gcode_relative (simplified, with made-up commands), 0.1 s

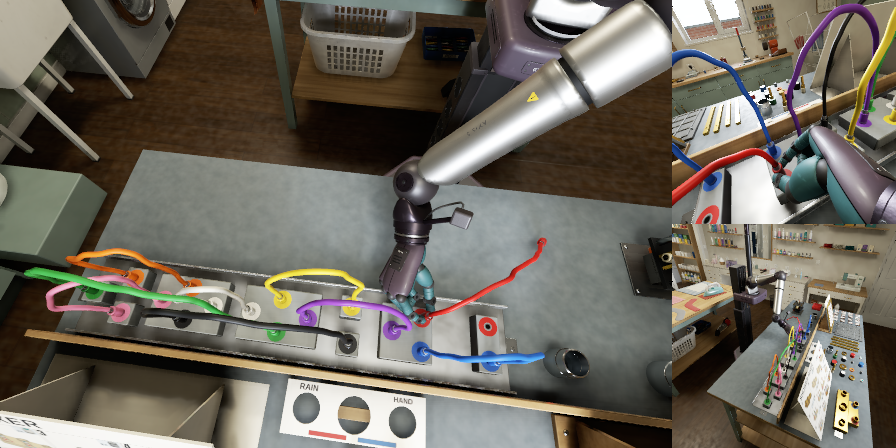R 643 -219 933, 47 56 -68, 77 -64 0, 2, tips 16 35 124, 16 59 125, 7 45 62, -10 43 56, -22 42 51. Base. Camera 747 -373 1506, -41 -5 -91, -13 99 1

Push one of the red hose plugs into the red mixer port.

G91 G1 X-0.5 Y-0.2 Z-1.6 A0.0 B0.0 C0.0 S0.0
M100 (index) 0.3 -1.0 -1.0
